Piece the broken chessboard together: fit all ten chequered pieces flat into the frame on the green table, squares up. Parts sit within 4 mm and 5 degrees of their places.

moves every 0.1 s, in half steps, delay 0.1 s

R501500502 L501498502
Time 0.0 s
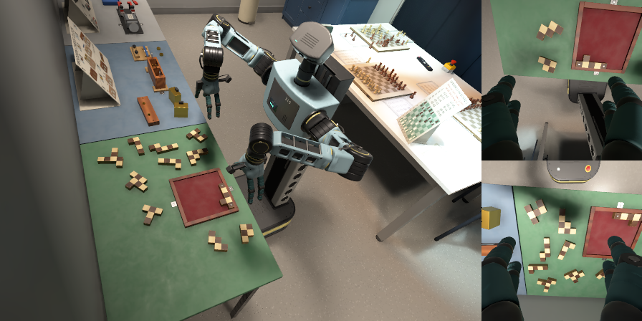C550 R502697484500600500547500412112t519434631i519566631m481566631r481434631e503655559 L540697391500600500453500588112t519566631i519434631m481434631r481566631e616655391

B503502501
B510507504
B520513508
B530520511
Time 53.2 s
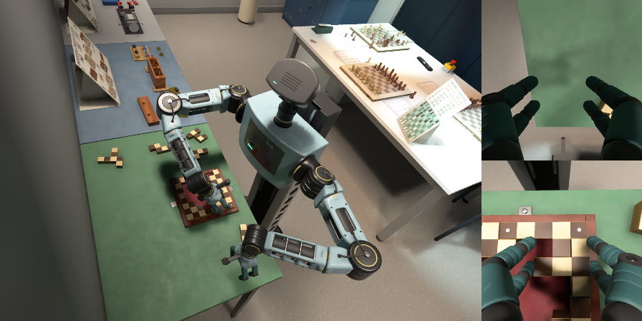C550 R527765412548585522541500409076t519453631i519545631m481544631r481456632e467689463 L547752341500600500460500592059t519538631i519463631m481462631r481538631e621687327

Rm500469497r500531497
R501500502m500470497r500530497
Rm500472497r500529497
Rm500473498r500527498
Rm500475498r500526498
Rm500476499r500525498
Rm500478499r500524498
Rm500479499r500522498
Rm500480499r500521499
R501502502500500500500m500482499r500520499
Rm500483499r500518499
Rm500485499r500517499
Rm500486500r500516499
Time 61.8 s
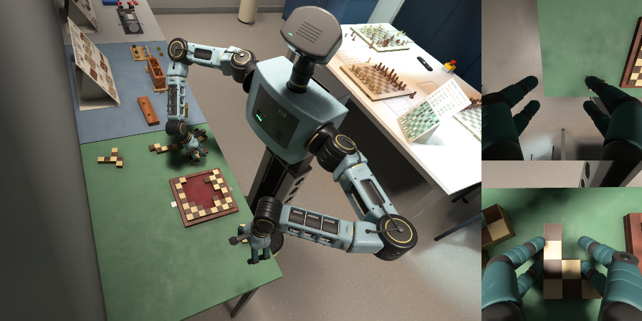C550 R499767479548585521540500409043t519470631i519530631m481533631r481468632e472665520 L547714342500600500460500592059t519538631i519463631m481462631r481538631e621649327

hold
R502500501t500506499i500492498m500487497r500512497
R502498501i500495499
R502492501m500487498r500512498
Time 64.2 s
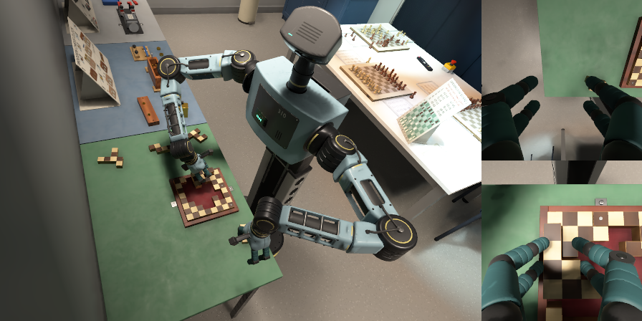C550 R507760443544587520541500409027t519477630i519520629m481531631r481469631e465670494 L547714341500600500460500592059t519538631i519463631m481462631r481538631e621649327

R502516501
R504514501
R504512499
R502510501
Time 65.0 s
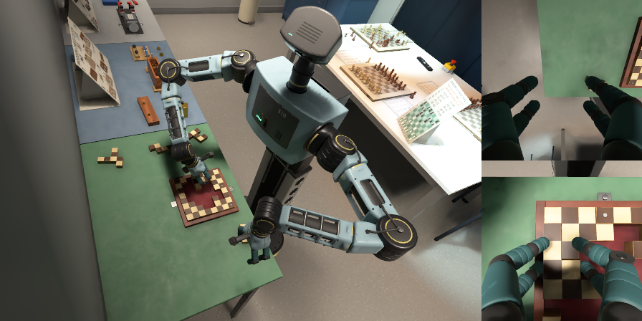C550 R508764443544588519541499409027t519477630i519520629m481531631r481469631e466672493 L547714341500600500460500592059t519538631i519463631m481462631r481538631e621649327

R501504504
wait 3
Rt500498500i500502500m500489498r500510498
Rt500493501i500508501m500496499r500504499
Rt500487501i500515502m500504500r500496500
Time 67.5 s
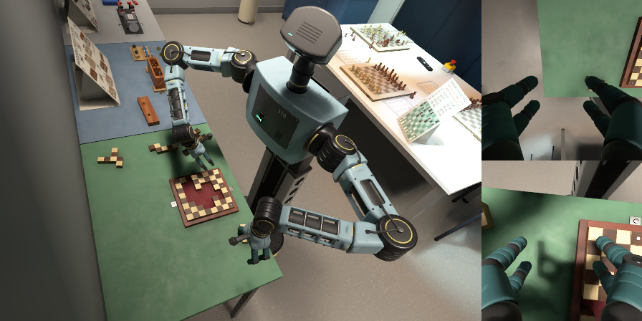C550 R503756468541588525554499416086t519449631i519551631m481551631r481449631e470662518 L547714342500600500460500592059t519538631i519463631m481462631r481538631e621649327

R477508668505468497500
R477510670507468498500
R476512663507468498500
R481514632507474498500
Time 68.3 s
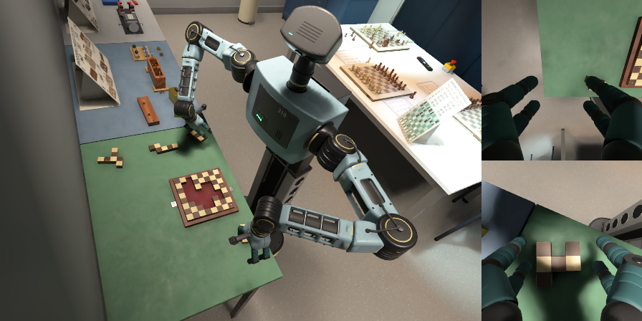C550 R497759511534585539576499435086t519449631i519551631m481551631r481449631e487656540 L547714342500600500460500592059t519538631i519463631m481462631r481538631e621649327

hold
hold
hold
R502516501
R500530500
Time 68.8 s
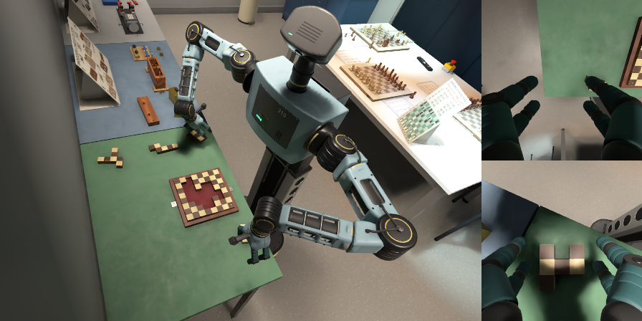C550 R497760511534585539576500435086t519449631i519551631m481551631r481449631e486656540 L547714342500600500460500592059t519538631i519463631m481462631r481538631e621649327

R500540500
R500540500
R502530501
R504520501t500506500i500494500m500494500r500506500
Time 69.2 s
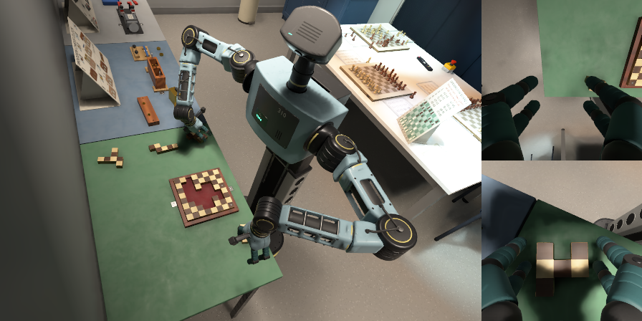C550 R497766511534585540576500435086t519449631i519551631m481551631r481449631e483659536 L546714342500600500460500592059t519538631i519463631m481462631r481538631e621649327

R502510501t500512500i500488500m500488500r500512500e501508498
Rt500512500m500488500r500512500
Rt500502500i500498500m500498500r500502500
Rt500501500i500496500m500494500r500506500
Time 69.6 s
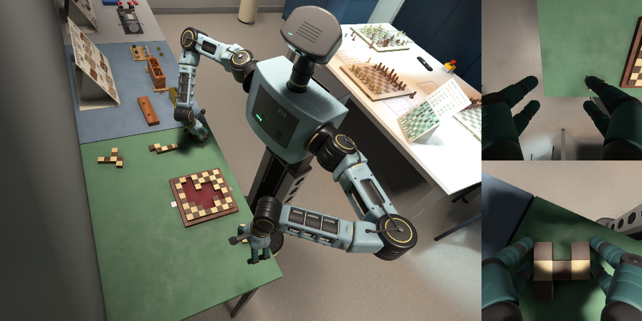C550 R497768511534585539576500435066t519459631i519541631m481545631r481455631e482660535 L547714342500600500460500592059t519538631i519463631m481462631r481538631e621649327

Rt500502500i500494500m500490500r500510500
Rt500504500
Rt500506500i500492500m500487500r500513500
Rm500487500
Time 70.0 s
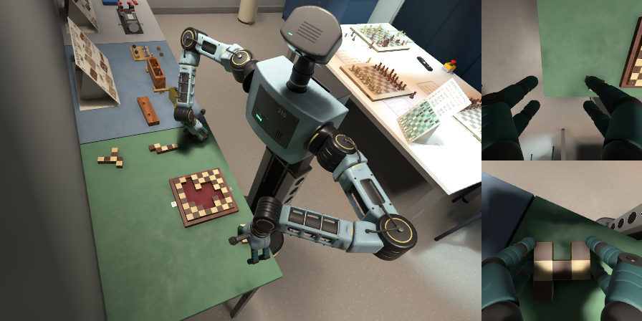C550 R497768511534585539576500435058t519462631i519536631m481545631r481456631e483660535 L547714342500600500460500592059t519538631i519463631m481462631r481538631e621649327

R502492501
R502482501
R502464501t500498500i500504500m500492500r500508500
R503450497500498500500m500490500r500509500
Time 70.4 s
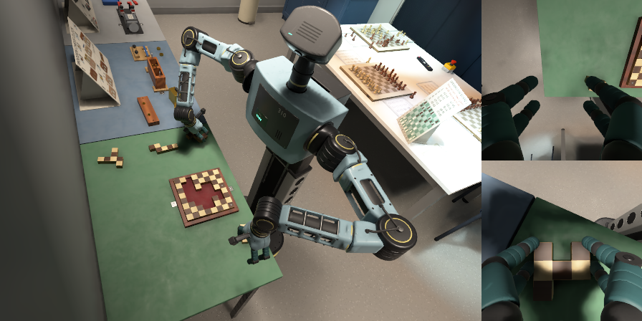C550 R497765511534585539576500435053t519464631i519533631m481545631r481456631e484659537 L547714342500600500460500592059t519538631i519463631m481462631r481538631e621649327

R504452470500488500500m500489500r500511500
R507460438500476500500m500487500r500512500
R510472393500460500500m500486500r500513500
R514480359500446500500m500485499r500515499
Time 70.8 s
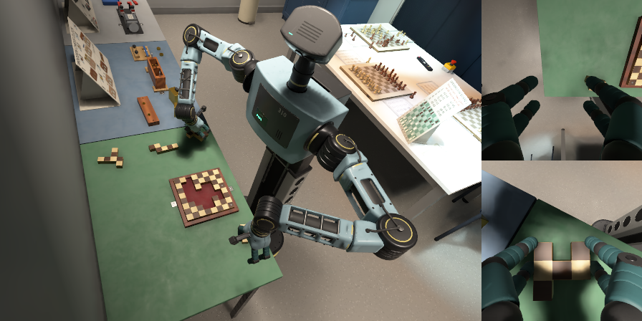C550 R497758502529586543583500444058t519462631i519537631m481544631r481456631e482659535 L547714342500600500460500592059t519538631i519463631m481462631r481538631e621649327

R515486338500438500500m500484499r500516499e414568352
R517490331500436500500m500482499r500517499e423566328
R519492331500434500500m500481499r500518499e441560312
R519494331500434500500m500480498r500520498
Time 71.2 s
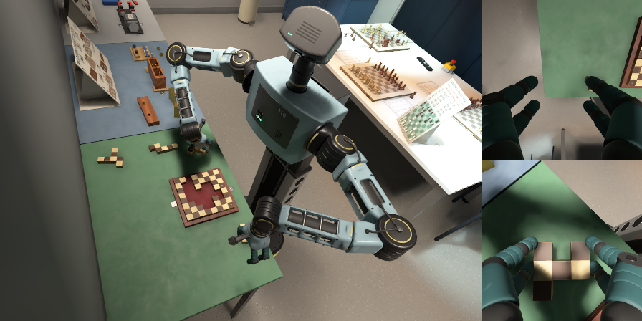C550 R499756472509585552598500482058t519462631i519537631m481544631r481456631e469671508 L546714341500600500460500592059t519538631i519463631m481462631r481538631e621649327

R519498331498434499500m500479498r500521498
R519500331498434499500m500478498r500522498
R519504331498434499500m500477497r500523497
R519508337498436499500m500475497r500524497
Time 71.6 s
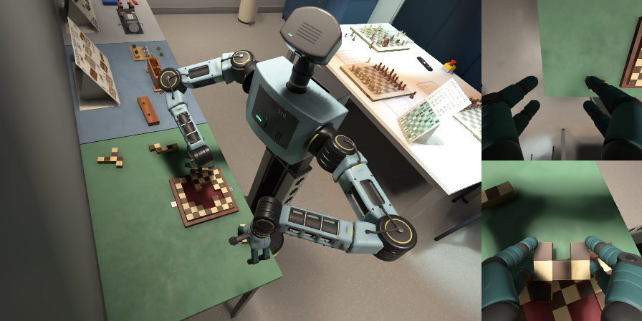C550 R501757443490585552598499520058t519462631i519537631m481544631r481456631e469678477 L547714341500600500460500592059t519538631i519463631m481462631r481538631e621649327

R515512369498450501500m500474497r500526497
R512514410496464501500m500473496r500527496
R504510454m500472496r500528496
R501506482m500471496r500529496
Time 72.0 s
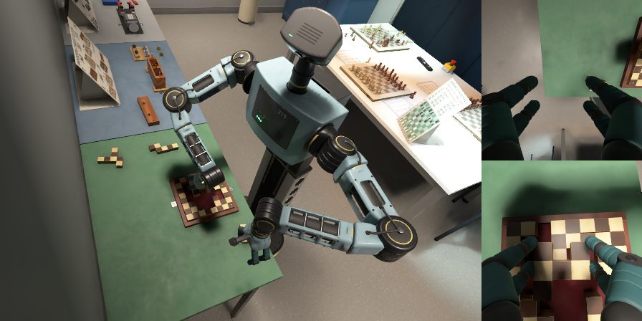C550 R503758428480585549592500539058t519462631i519537631m481544631r481456631e476680460 L547714341500600500460500592059t519538631i519463631m481462631r481538631e621649327

Rm500470495r500530495
Rm500469495r500531495
Rm500468494r500532494
Rm500467494r500533494
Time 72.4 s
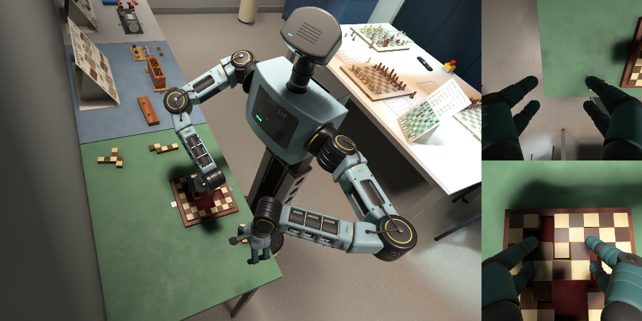C550 R503759428479585548592500540058t519462631i519537631m481544631r481456631e476680459 L547714341500600500460500592059t519538631i519463631m481462631r481538631e621649327

R499502502m500466493r500534493
R499504502500498500500m500465493r500535493
R499506502m500464493r500536493
R503504503m500463492r500537492
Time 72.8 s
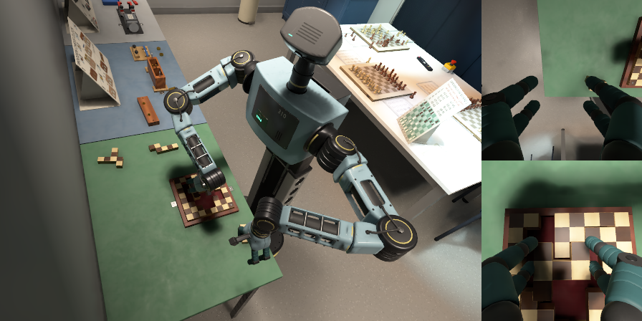C550 R503759427479585548591500540058t519462631i519537631m481544631r481456631e476680459 L547714341500600500460500592059t519538631i519463631m481462631r481538631e621649327

R503504505m500462492r500538492
R500504506m500461491r500539491
Rm500460491r500540491
R499504502m500459490r500541490
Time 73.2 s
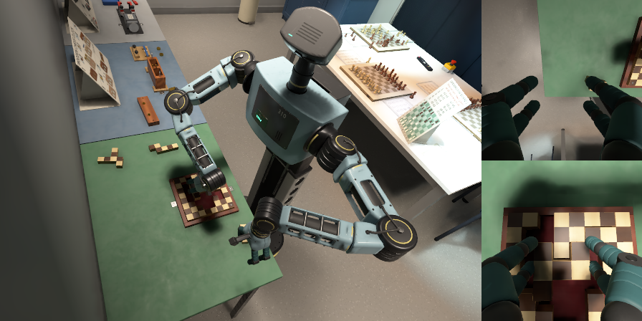C550 R503760428479585548591500541058t519462631i519537631m481543631r481456631e476681459 L547714341500600500460500592059t519538631i519463631m481462631r481538631e621649327

Rm500458490r500542490
R502504501m500457489r500542489
R501504502r500543489
R501506504m500456489r500544489
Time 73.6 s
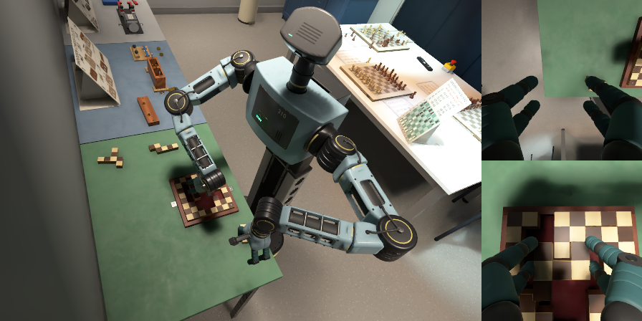C550 R503761428479585548591500541058t519462631i519537631m481543631r481457631e476681459 L547714341500600500460500592059t519538631i519463631m481462631r481538631e621649327

hold
R499504502m500455488r500545488
Rm500454488r500546488
hold
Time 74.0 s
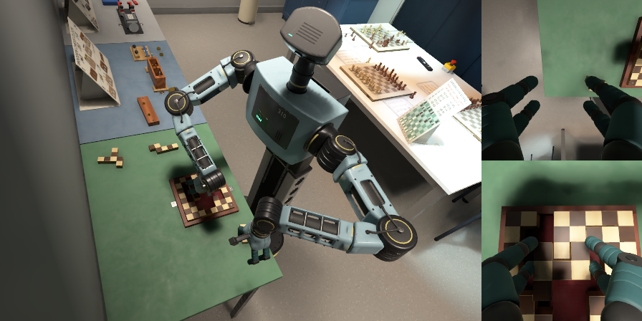C550 R503762428479585548591500541058t519462631i519537631m481543631r481457631e477681459 L547714341500600500460500592059t519538631i519463631m481462631r481538631e621649327

hold
R501504504500502500500
R500510506
R499514504
R499516504
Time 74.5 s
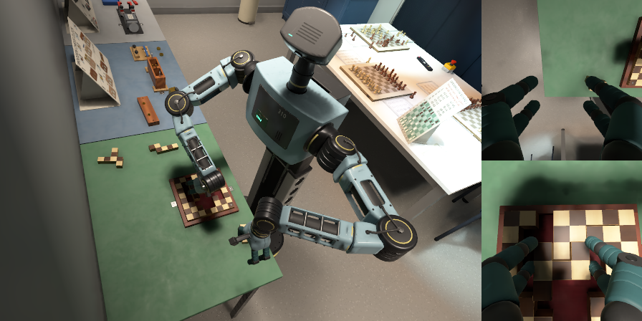C550 R503763428479585548592500540058t519462631i519537631m481543631r481457631e477682459 L547714341500600500460500592059t519538631i519463631m481462631r481538631e621649327

R499514502
R501512502
R501508502
hold
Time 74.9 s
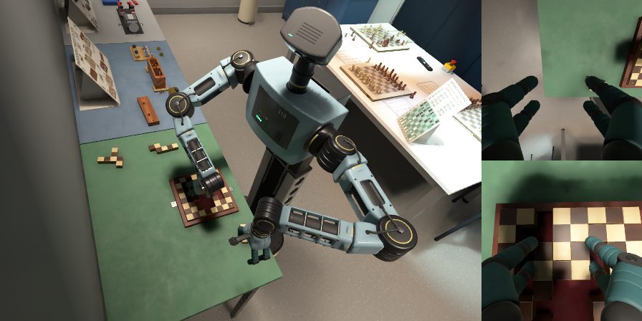C550 R503765428479585548592500540058t519462631i519537631m481543631r481457631e478683459 L547714341500600500460500592059t519538631i519463631m481462631r481538631e621649327

hold
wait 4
Rt500486500i500514500m500465495r500535495
Rm500467496r500534496
Rt500489500m500468497r500532497
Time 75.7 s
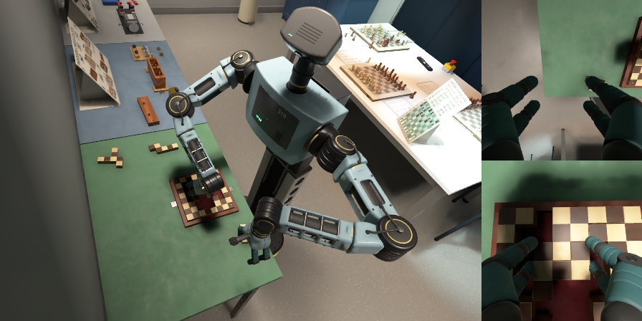C550 R503766428479585548592500540070t519456631i519542632m481543631r481456631e478683459 L547714341500600500460500592059t519538631i519463631m481462631r481538631e621649327

Rm500469497r500531497
Rm500471497r500530497
R499502502m500472498r500529498
Rm500473498r500528498
Rm500475498r500526498
Rm500476498r500525498
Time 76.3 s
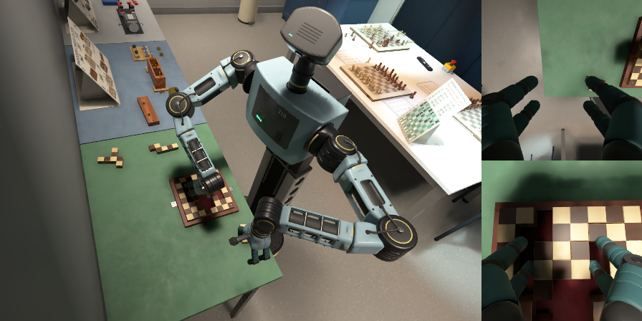C550 R503765428479585548592500540085t519449631i519551631m481545632r481456632e478683459 L547714341500600500460500592059t519538631i519463631m481462631r481538631e621649327

Rm500477498r500523498
Rm500478499r500522499
Rm500480499r500520499
Rm500481499r500519499
Rm500482499r500518499
Rm500484499r500516499
Rm500485499r500515499
Rm500486499r500514499
Rm500487499r500512499
Rm500489499r500511499
Rm500490500r500509500
Rm500491500r500508500
Rm500492500r500507500
Rm500494500r500506500
Rm500495500r500505500
Rm500496500r500503500
Rm500497500r500502500
Rm500498501r500501500
Rm500499501r500501500
Rm500500501r500499500
Rm500501500r500498500
Rr500497500
Rm500502499r500496500
Rm500503499 Lt500501500i500499500
R499492502m500504499r500497500 L502508515500490500500
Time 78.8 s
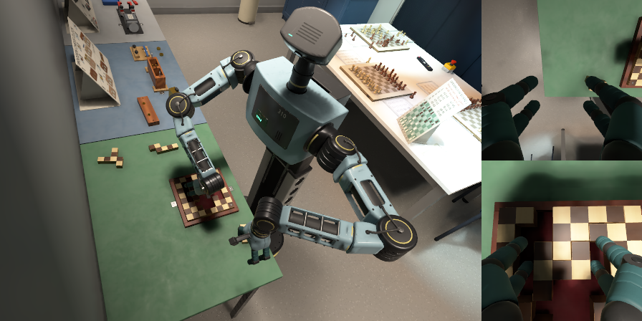C550 R503766428479585548592500540085t519449631i519551631m481548632r481451632e478683459 L547714341500600500460500592059t519538631i519462631m481462631r481538631e621649327

R499484502e494486498 L508524533500474500500
R501466502 L513550559498452499500
R501448504t500501500m500499500 L517574581498430499500
R489446518493510502500t500511500i500489500m500488500r500510500 L521594599500418500500
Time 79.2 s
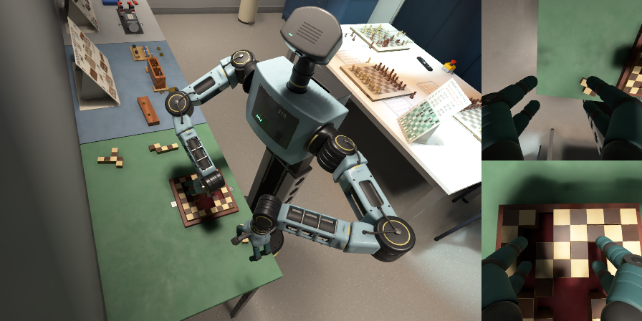C550 R503761428479585548592500540085t519449631i519551631m481550631r481450632e476680459 L548721349500600499440501580060t519539631i519462631m481462631r481538631e619651326

R470460542485526508500 L523604606500410500500
R444480576471550515500t500511500i500489500m500488500r500510500 L522608610502408501500
R421492607461572521500t500511500i500489500m500488500r500510500 L522610610501408502500
R407498628454588523500t500512500i500489500m500488500r500511500 L523614612499408502500e427572503
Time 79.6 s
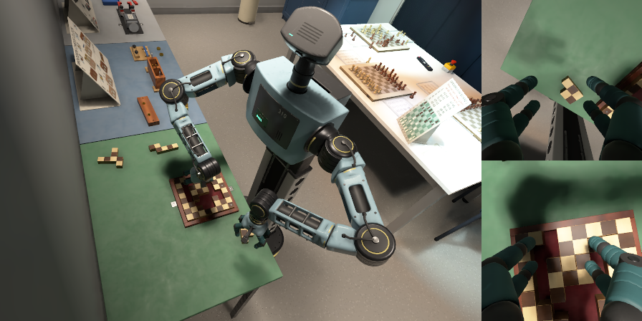C550 R495756438483590540598511517061t519462631i519539631m481537631r481460632e468676476 L552740366501600500408501539060t519539631i519462631m481462631r481538631e610659325

R403502637453598520500t500512500i500488500m500488500r500511500 L524616610499408502500e426584513
R402506639454602517500t500505500i500490500m500495500r500511500 L522604595499420502500e435582519
R400508641456604511500t500504500i500494500m500495500r500506500 L516580571501440502500
R400510641459604505500i500498499m500498499r500502499 L511550542502464501500
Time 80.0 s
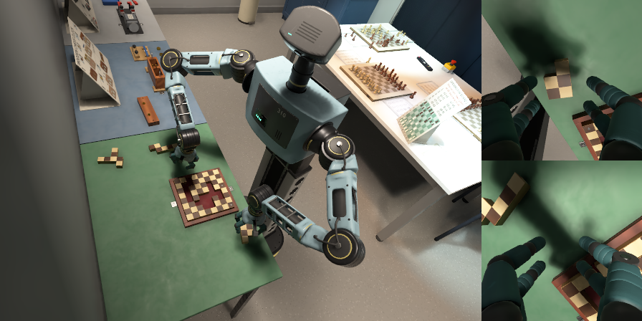C550 R479758460492598520589516457039t519472631i519528632m481528631r481472632e469667514 L555758382501600499400501494061t519539631i519462631m481462631r481538631e599672328

R400514641461604500500t500506498i500494498m500492498r500506498 L507524521
R411514621467590499500t500501500i500499500m500499500r500502500 L504510507
R434514592476568498500i500499500r500502500
R461508554486542498500
